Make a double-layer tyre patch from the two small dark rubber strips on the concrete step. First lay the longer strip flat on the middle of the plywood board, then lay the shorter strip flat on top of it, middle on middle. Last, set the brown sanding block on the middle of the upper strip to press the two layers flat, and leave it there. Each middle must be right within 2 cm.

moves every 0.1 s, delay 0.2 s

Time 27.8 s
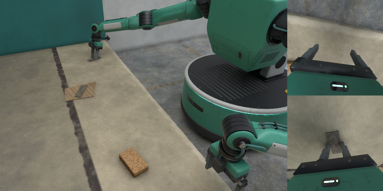C535 R410669614482597482569500428037e505595595 L561650352500600499542499409110e652612346

R501473482500494501500
R501473467499492500500
R501480454499491500500
R501491447500490500500
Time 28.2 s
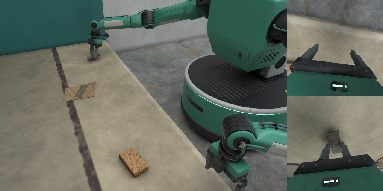C535 R410660607482597481574500433037e510595601 L561650352500600499542499409110e652612346

R501496444500490500500
R501498443499490500500
R501499443499490500500
R501499443500490500500
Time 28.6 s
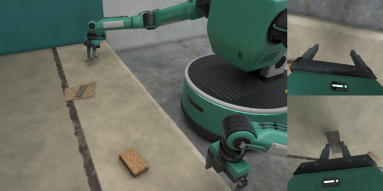C535 R410658584485597479583500444037e511598600 L561650352500600499542499409110e652612346

R501498444500490500500e490505483
R501498444500490500500e489504481
R501498444499490500500
R501499444499490500500
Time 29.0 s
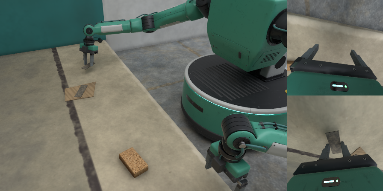C535 R411658561489597477590500457037e507600593 L561650352500600499542499409110e652612346

R501498444500490500500
R501498444500490500500
R501498444500490500500
R501500444500490500500
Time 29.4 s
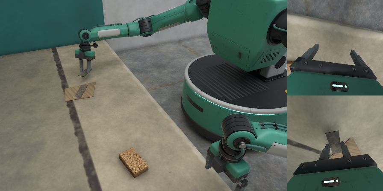C535 R411658538493597475595500470037e502603583 L561650352500600499542499409110e652612346

R501501445500490501500
R501506450500491501500
R501513459500492500500
R501516473500494500500
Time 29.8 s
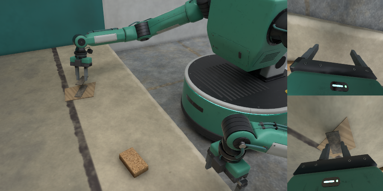C535 R411659515496597475599500484037e498605568 L561650352500600499542500409110e652612346

R500514487499496500500
R500509497
R501504500500499500500
R501500500
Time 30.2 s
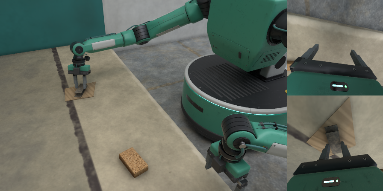C535 R411665508498596474600500490037e497606561 L561650352500600499542500409110e652612346

hold
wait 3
R500499501
hold
hold
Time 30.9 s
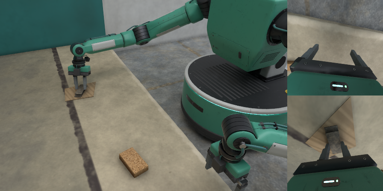C535 R412666508498597474600500491037e497606561 L561650352500600499542500409110e652612346

hold
R501501500
R501503500
R500504500
R500505500
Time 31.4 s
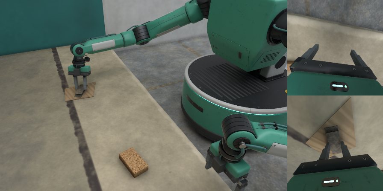C535 R412667508498597474600500491037e497607561 L561650352500600499542500409110e652612346

R500505500
R500505501
R500505501
R500499500
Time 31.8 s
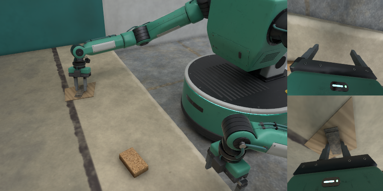C535 R412668508498597474600500491037e497607560 L561650352500600499542500409110e652612346

hold
hold
hold
hold
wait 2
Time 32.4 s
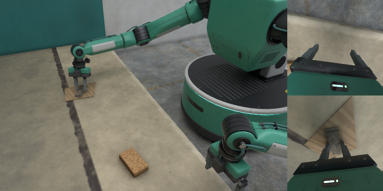C535 R412668508498597474600500491037e497607560 L561650352500600499542500409110e652612346

R500499501500500501519
hold
R500498501500500500500
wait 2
R501500500
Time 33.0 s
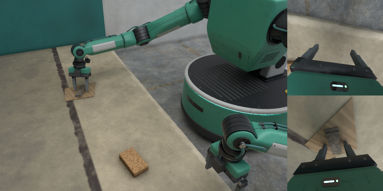C535 R411668508498597474600500491056e497607561 L561650352500600499542500409110e652612346

hold
hold
hold
R500492500
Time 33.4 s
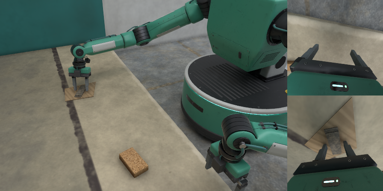C535 R412668508498597474600500491056e497607561 L561650352500600499542500409110e652612346

R501484498500499500500
R506473491501497500500
R513468481502494500500
R521472468503493500500
R528483458503493500534
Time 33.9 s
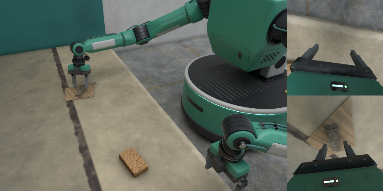C535 R413661506498597475600500494056e496605562 L561650352500600499542500409110e652612346

R532492452502492500500
R532497451502492500500
R532499452503492500500
R532499451503492500500
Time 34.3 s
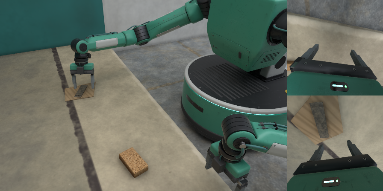C535 R425654488500598479600501505090e496607557 L561650352500600499542500409110e652612346

R532499451503492500500
R532499450502492500500e499502470
R531499452502493500500
R531499452502493500500
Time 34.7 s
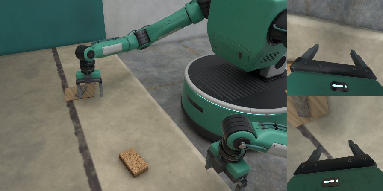C535 R438654468502599484599500516090e496609545 L561650352500600500542500409110e652612346

R532500451503492501500
R532499451503492501500
R532499452502492501500
R531499452502493501500
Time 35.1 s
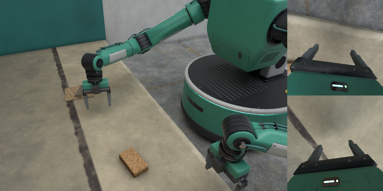C535 R451655447503599488596500527090e497610531 L561650352500600500542500409110e652612346

R531500452502493501500
R531499451502492501500
R532499452502492501500
R531498452503493501500
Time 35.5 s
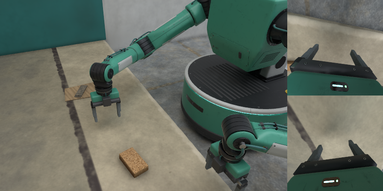C535 R464655427503600492593500537090e501608513 L561650352500600500542500409110e652612346

R531499452503493501500
R531498452502492502500
R531499453501492502500
R530500453502493502500
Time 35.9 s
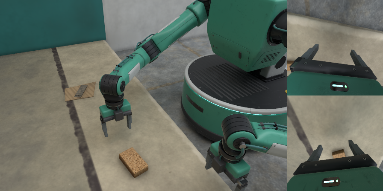C535 R477655407503600496588499547090e508604494 L561650352500600500542500409110e652612346

R527504459502494502500
R522507467501495502500
R513510480500496501500
R506509490500497500500
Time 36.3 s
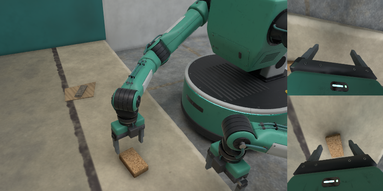C535 R489656389500600500583500555090e520597475 L561650352500600500542500409110e652612346

R501506498
hold
hold
hold
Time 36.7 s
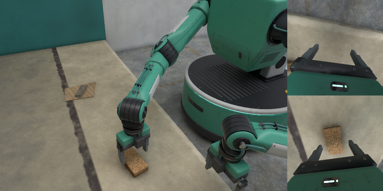C535 R492660384500600500581500558090e523596471 L561650352500600500542500409110e652612346

hold
R500499500e497493499
Re495489499
Re495489500
